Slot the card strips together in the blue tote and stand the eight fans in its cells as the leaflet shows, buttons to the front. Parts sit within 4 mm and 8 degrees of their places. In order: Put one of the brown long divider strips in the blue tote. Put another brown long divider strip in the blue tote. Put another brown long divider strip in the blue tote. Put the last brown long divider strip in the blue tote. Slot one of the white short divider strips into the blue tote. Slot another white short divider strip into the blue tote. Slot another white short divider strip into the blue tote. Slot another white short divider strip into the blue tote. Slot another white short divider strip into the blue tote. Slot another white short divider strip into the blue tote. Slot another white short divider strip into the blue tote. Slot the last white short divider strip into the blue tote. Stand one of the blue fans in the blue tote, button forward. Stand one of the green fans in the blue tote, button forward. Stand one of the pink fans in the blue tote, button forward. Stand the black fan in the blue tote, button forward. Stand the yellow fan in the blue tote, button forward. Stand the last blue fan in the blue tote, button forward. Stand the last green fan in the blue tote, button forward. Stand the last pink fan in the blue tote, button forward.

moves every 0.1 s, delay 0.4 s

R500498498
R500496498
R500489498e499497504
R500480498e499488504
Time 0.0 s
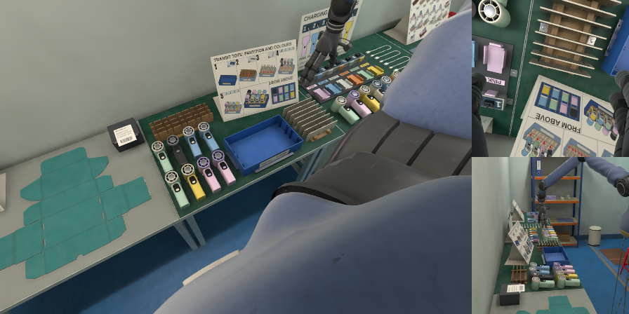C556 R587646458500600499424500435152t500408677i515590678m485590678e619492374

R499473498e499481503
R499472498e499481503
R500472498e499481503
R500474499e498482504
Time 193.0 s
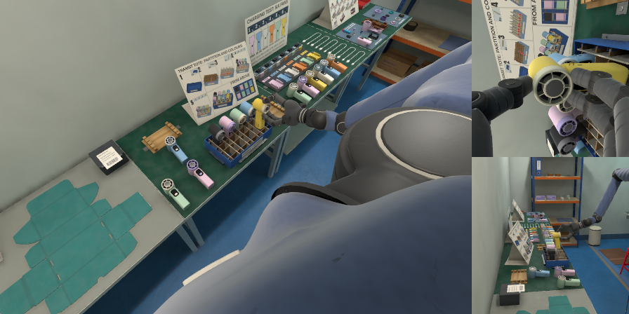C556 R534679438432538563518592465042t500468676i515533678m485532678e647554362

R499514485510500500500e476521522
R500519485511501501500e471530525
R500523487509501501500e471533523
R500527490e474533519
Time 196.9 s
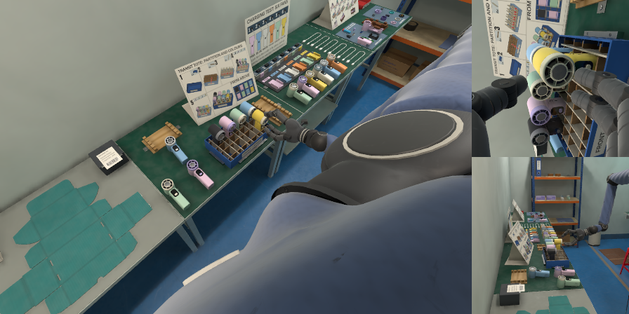C556 R535688425434534567523594476056t500460677i515539678m485538678e638563370

R454488494487500488500
R457490495487500489500
R459491495488500489500
R459492497488500489500e468505531
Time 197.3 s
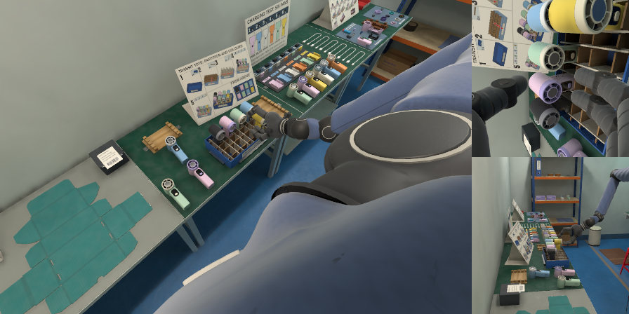C556 R515680419442555560538583459056t500460677i515539678m485538678e644555366

R459492498488500489500
R456493498487501488500
R453494499486501487500
R455497499486501486500
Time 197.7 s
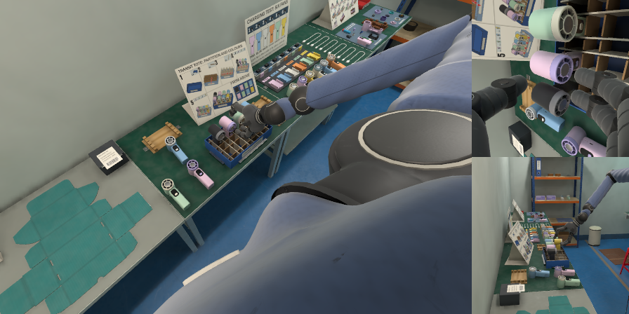C556 R498678416452572549549569446056t500460677i515539678m485538678e637557372

R454496499487501486500
R453497498487501487500e419497539
R452499498487501487500
R451500498487502487500
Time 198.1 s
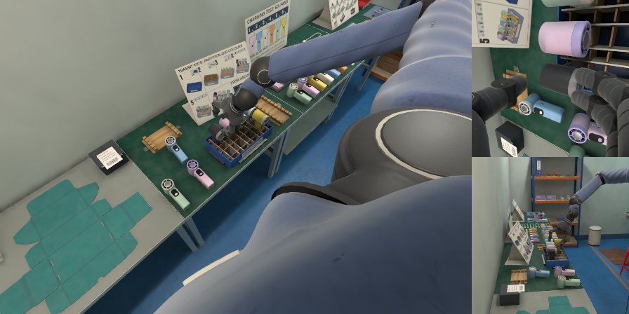C556 R481677415464586535558550436056t500460677i515539678m485538678e617559388

R450503497487502487500
R450504498487501487500
R449507499488501488500
R449511499489501489500e416507505
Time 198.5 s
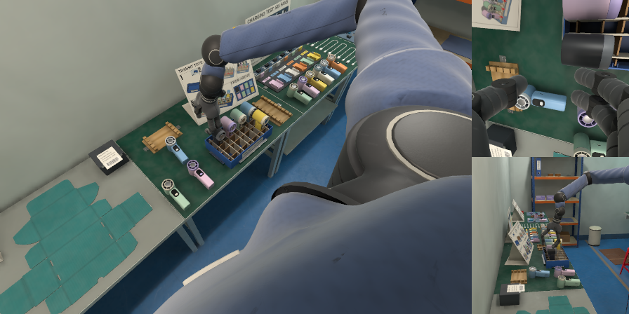C556 R464677415480596519564527428056t500460677i515539678m485538678e586559403

R448515498490501490500e414506500
R450522499492500492500e416507495
R453529499494500494500e424514490
R466532499497500496500e442510489
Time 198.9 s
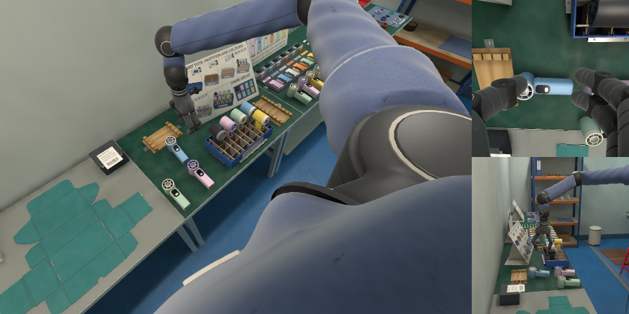C556 R444680414497600501565503424056t500460677i515539678m485538678e552560410

R482530499e462507492
R494518500e483504496
hold
hold
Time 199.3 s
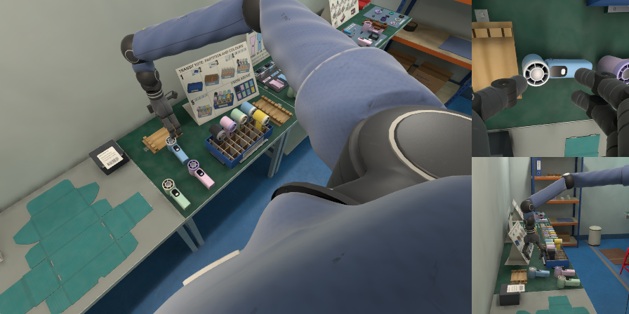C556 R425691414509599489564486425056t500460677i515539678m485538678e519563409

R500499498
hold
hold
hold
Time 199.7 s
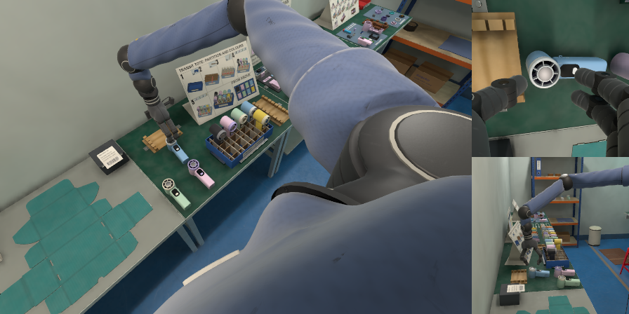C556 R422697414510599489564485425056t500460677i515539678m485538678e509564407

hold
R501498498
hold
hold
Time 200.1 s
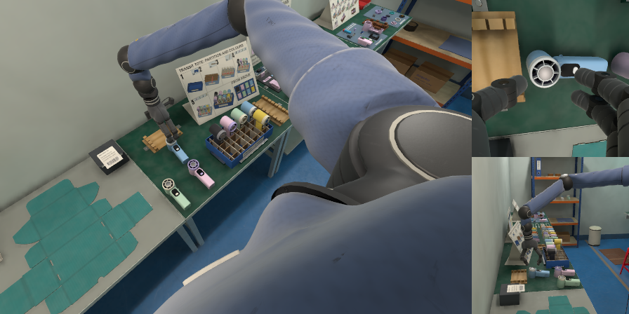C556 R422697414510599490564486425056t500460677i515539678m485538678e510564407

hold
R500510499500501500500
R500522501
R499526501
R498521501
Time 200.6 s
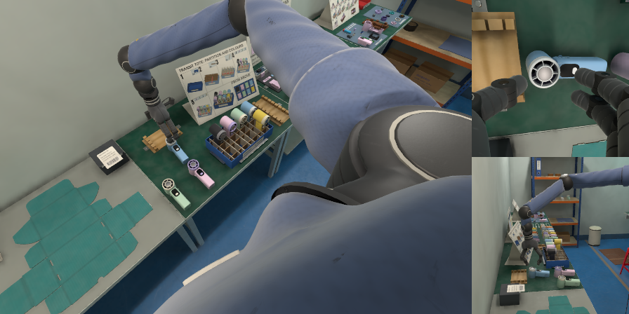C556 R422697414509599490564486425056t500460677i515539678m485538678e510564407

R498514501
R499508500
R499502499
hold
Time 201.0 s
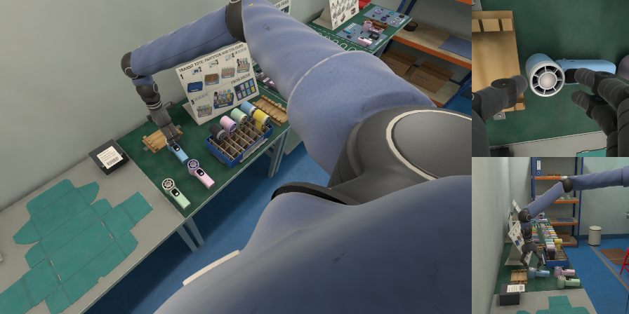C556 R422705415510599489564485424056t500460677i515539678m485538678e508568406

hold
hold
hold
R500498499
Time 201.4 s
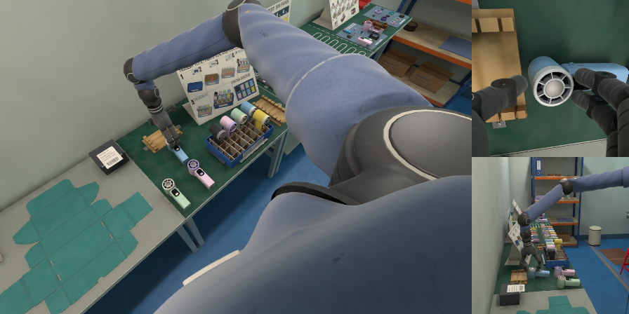C556 R421709415509599489564486424056t500460677i515539678m485538678e506571405

R501497499
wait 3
Rt500509500i500491500m500491500
Rt500503500i500498500m500498500
Rt500510498i500492499m500492499
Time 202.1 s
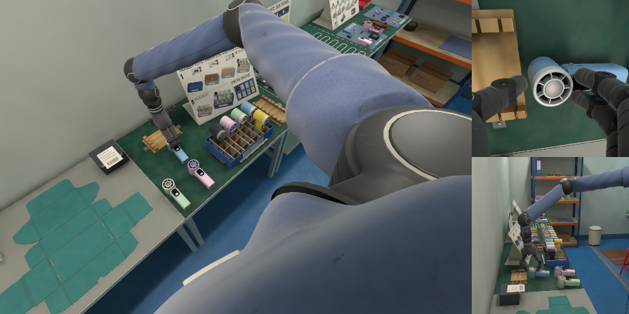C556 R421709416509599489564486424056t500460677i515539678m485538678e507571405

Rt500501500i500494500m500499500
Ri500495500
Rt500506499i500496499m500495499
Rt500517495i500490497m500488497
Rt500525492i500483495m500482495
Rm500482495
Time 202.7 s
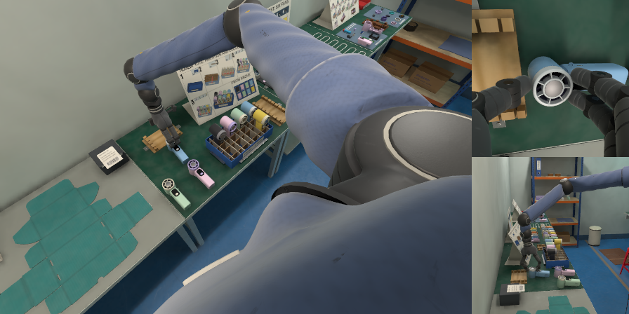C556 R421709415509599489564486424046t500465677i515533678m485534678e506571405

Rt500523492i500481495m500481495
Rt500523492
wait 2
R503487497
R507474495
R515459493500500501500
R524451490e531467510
R535448489501500501500e542462511
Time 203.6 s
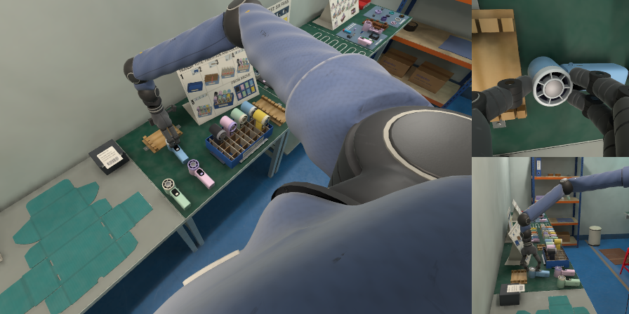C556 R421709415509599489564486424042t500468676i515532678m485532678e506571405

R542450489503500503500e555467510
R547460489505500506500e570480507
R545466491507500509500e577482502
R546474491509500510500
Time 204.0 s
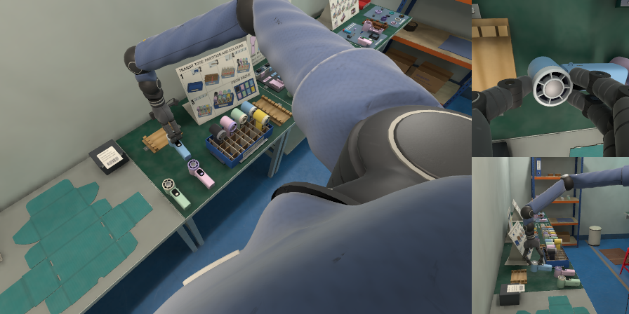C556 R427695413508599490564487424042t500468676i515532678m485532678e517562408

R544476492510500511500
R543479492510500511500
R542482493510500512500
R541486495510500512500
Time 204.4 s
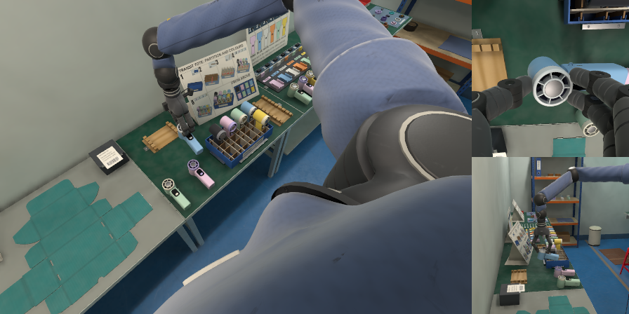C556 R445678410499600499565499424042t500468676i515532678m485532678e545551412

R540488495510500512500
R539489495510500511500
R539491496510500511500
R538492497510500512500
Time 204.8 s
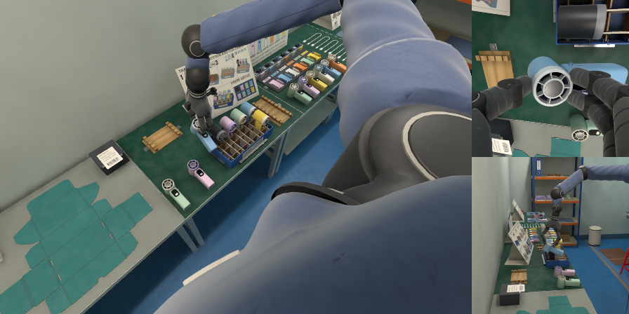C556 R462670408482597514563522425042t500468676i515532678m485532678e577549407

R538493497510500512500
R539494498511500512500
R541497499511500513500
R542498500511500513500
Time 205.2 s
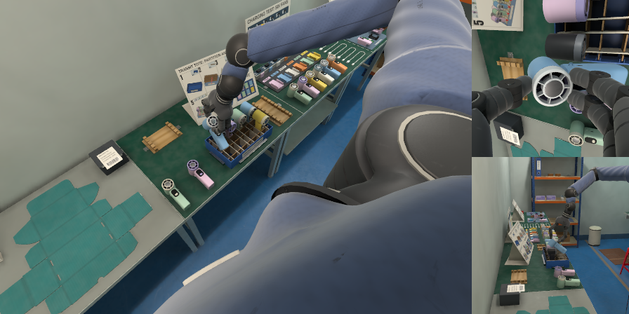C556 R478666407467590528557543430042t500468676i515532678m485532678e608551394

R543499502512500513500
R544502506512500513500e540492452
R546506509512500513500e530494460
R544510514513499514500
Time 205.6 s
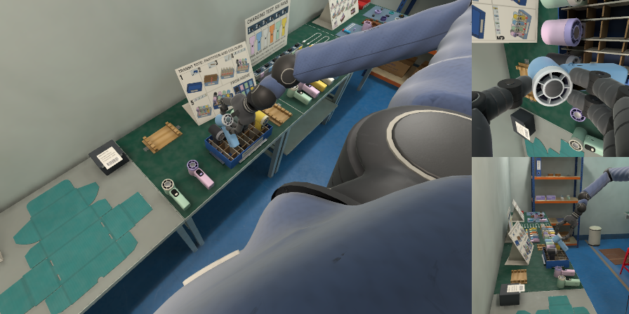C556 R493664407453578541548562438042t500468676i515532678m485532678e636553374

R541519524514499514500
R532526530513500513500
R514526530510500510500
R500519523507500507500
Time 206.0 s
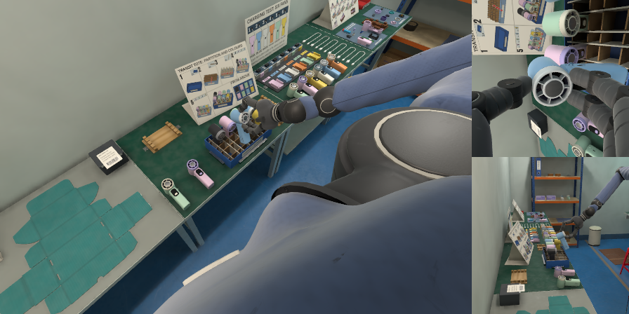C556 R510664410442562553536578449042t500468676i515532678m485532678e653549355

R495509511
R497501501502500501500
hold
R500498497
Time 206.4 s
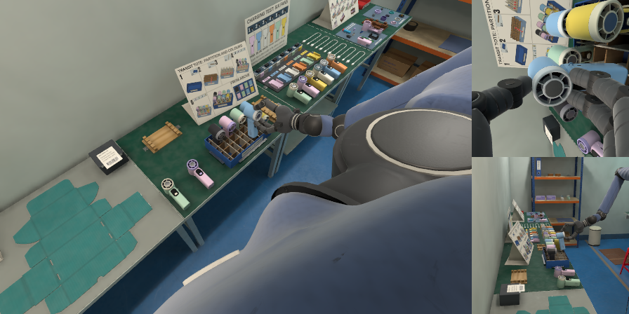C556 R523672422432541561521590462042t500468676i515532678m485532678e649552360

hold
hold
R499500501
R499500500
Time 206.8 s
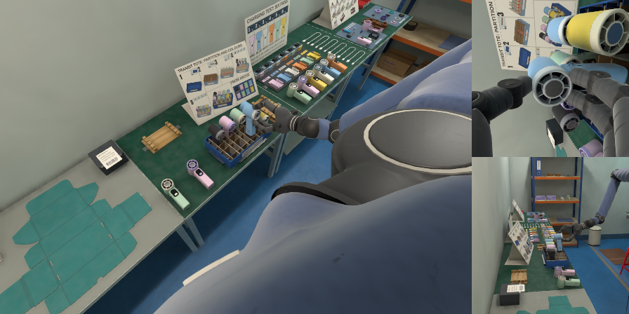C556 R522675424431537562519592466042t500468676i515532678m485532678e645554364

hold
hold
R499502498500501500500
R499507499
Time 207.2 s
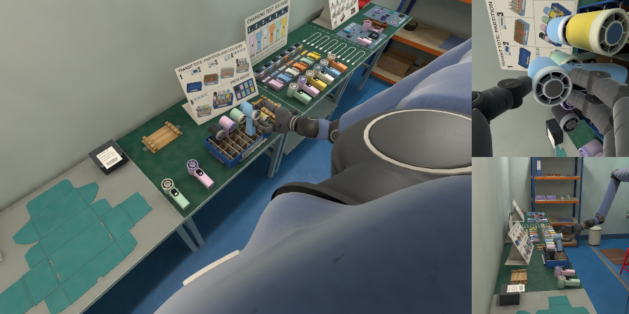C556 R522675425431537562519592465042t500468676i515532678m485532678e645555364

R499507501
R500505502
R500503501501501500500
R500502499502501500500
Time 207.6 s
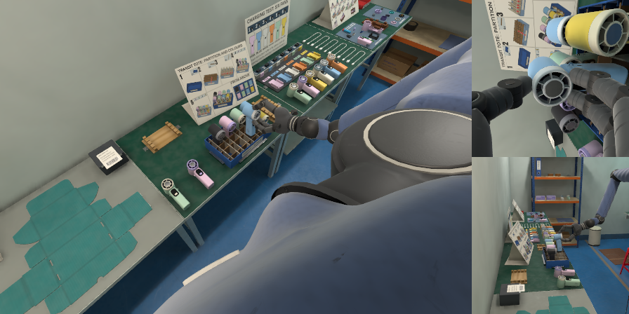C556 R522676425431537562519592465042t500468676i515532678m485532678e644555365

R500504494505500500500
R500508488509500500500e484519513
R499514485511500501500e479529516
R499521483512500501500
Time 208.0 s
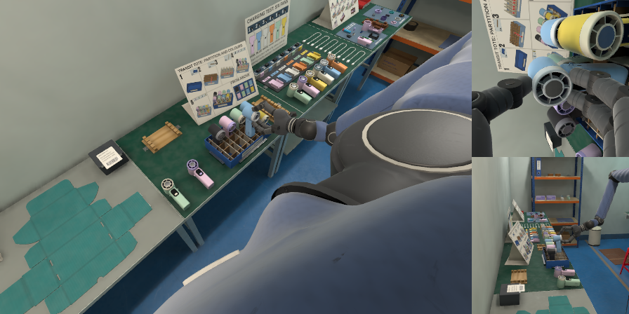C556 R522679426432537563518592465042t500468676i515532678m485532678e642557368

R500526486510500501500
R500523493e483531508
R500516498501501500500e492519502
R500512497
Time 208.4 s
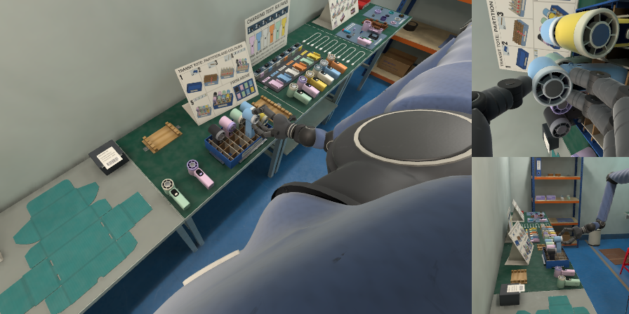C556 R522683424432532566519595473042t500468676i515532678m485532678e637562372

R499505498
hold
R500501499
hold
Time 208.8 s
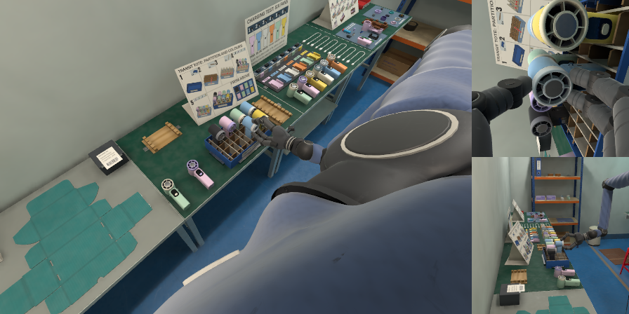C556 R522693420431526568518597481042t500468676i515532678m485532678e630575375

R500498499500500500500
hold
hold
hold
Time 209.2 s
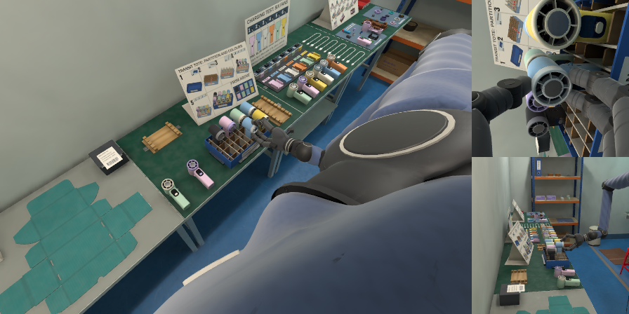C556 R522694421432526568518597481042t500467676i515531678m485531678e629576376

hold
R500499498t500517495i500487496m500488497
Rt500505499i500496499m500496499
Rt500499500i500501500m500501500
Rt500498500i500502500m500502500
Rt500497500i500503500m500503500
Rt500496500i500505500m500505500
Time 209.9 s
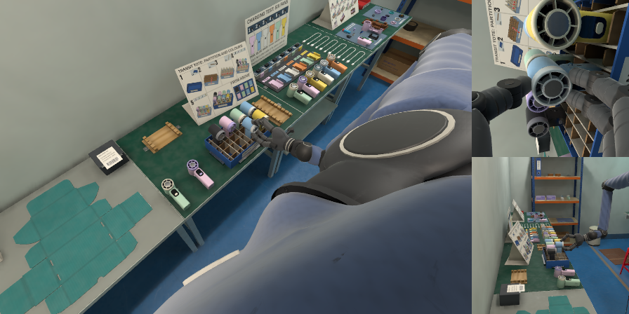C556 R522694421432526568518597481042t500467676i515532678m485532678e629576376

Rt500495500i500505500m500505500
hold
Rt500499500
hold
R500498498
